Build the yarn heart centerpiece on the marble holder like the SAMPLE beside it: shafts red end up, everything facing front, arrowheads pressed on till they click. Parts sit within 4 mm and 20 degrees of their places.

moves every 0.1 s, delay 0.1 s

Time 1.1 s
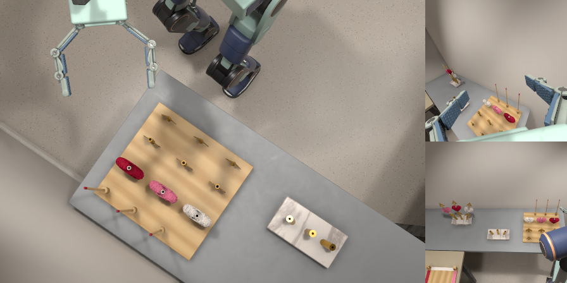C583 R453731304508534406401490488138e504652410

hold
B500503505
B500509516
B500518530
B499525542
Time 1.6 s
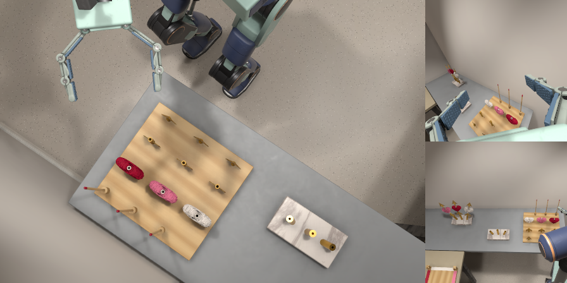C583 R458731301511534407402490485138e505652409

B499528548
B499527546
B500523540
B500515527
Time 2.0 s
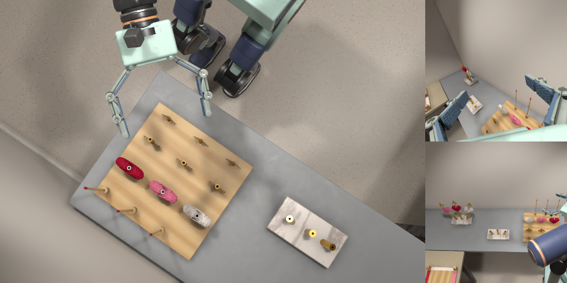C583 R482731287524535409405490471138e514652401

B500506513
hold
hold
hold
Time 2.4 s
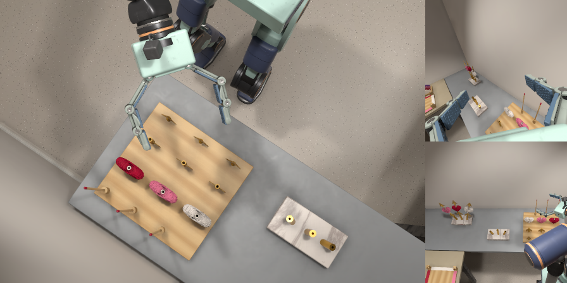C583 R488731284527535410406490468138e517652398

hold
hold
hold
R499501500
R497505498501500501500
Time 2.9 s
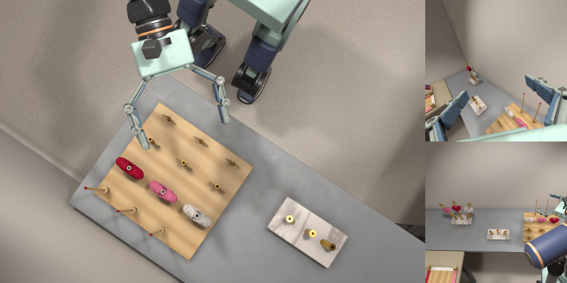C583 R488731284527534410406490468138e517652398

R493510496502499502500
R489515495504499502500
R485520494505499502500
R483526494506498503500
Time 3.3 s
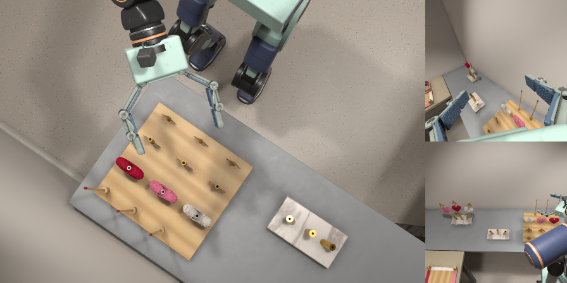C583 R485736283527539412406489466138e514652394

R480531493506497504500
R478536494507496503500
R477540495507496502500e468509466
R476543497507496502500e464512469
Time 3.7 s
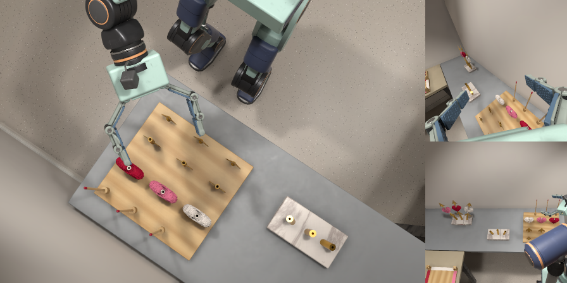C583 R476751280530549418409489460138e505654379

R475546500507496501500e461516469
R478547501506495501500e461519471
R479548503505495500500e459522474
R481546505504496499500e459524479
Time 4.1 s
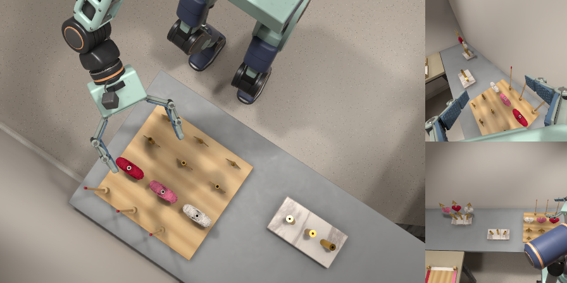C583 R466771280535556425413491452138e488661366

R483545506504496498500e460526483
R485542507503496498500e463527487
R488538508502496498500e467526491
R491534508501497498500e471524494
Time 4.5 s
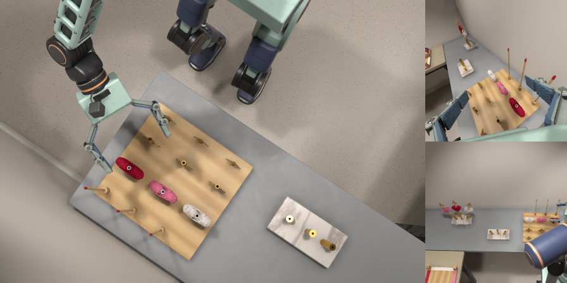C583 R459790282542558431416497446138e470672358

R493528507501498499500e477521496
R495523506501498499500e482518498
R497516504500499499500e486513499
R498510503
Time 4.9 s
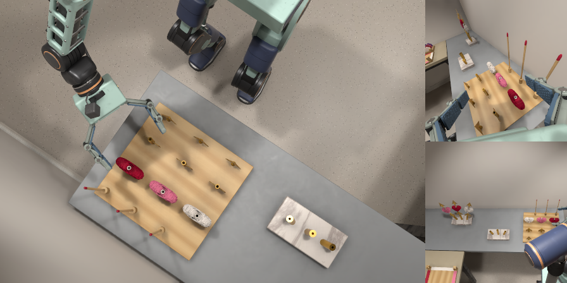C583 R456802285547558433418500443138e459682356

R499505501
hold
hold
hold
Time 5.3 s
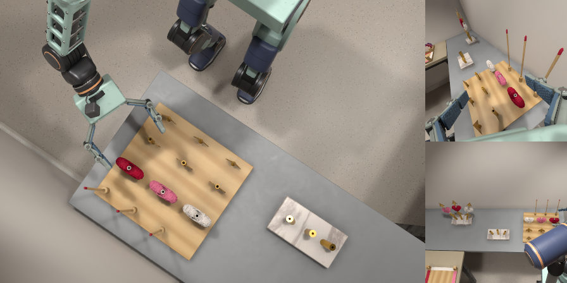C583 R456804286547557433418500443138e456684355

hold
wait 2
R491501502500499499460
R479504503500499499460
R466507504500500500460
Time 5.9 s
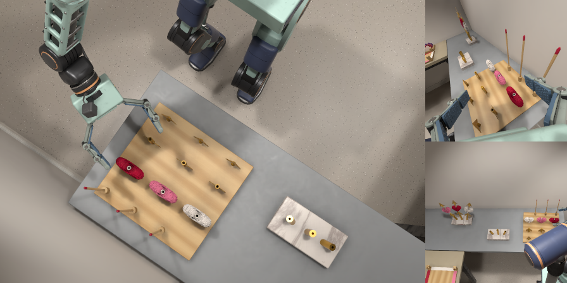C583 R453804286548557433418500442132e456685355

R458509504500500500460
R453511502500499499460
R451514497500499499460
R456516491500499500460
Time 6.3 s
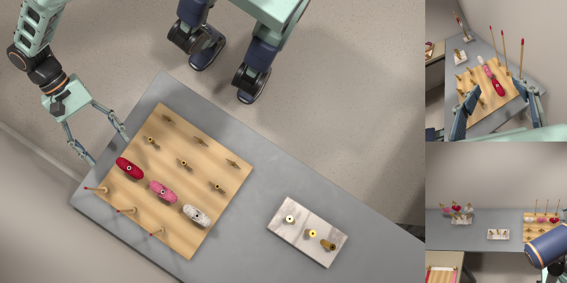C583 R435808287549557434419501441077e448694355

R466516485500500500464
R475514482
R483512483499500501500
R490508488499500501500
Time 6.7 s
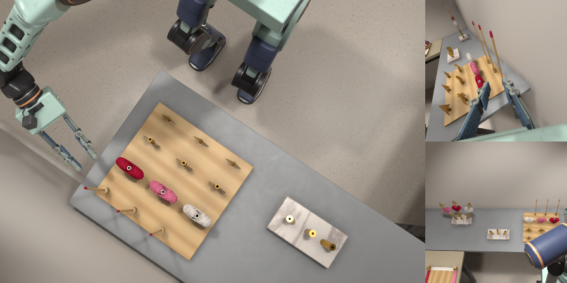C583 R421815281550557435420502440034e441709352

R495505492
R498502496
hold
hold
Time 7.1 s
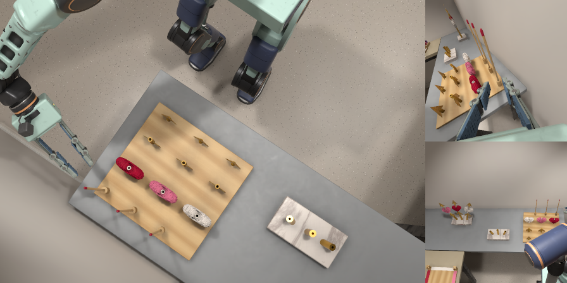C583 R419817278550556434420501440034e440714351

hold
hold
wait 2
R505504493
R510509485
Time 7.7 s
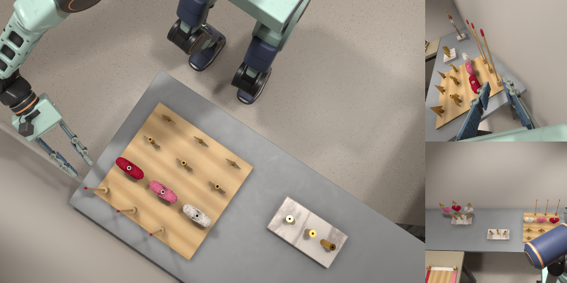C583 R419817278550556434420501440034e440714351

R516513478500500499500
R518515475
R516514477
R514511480
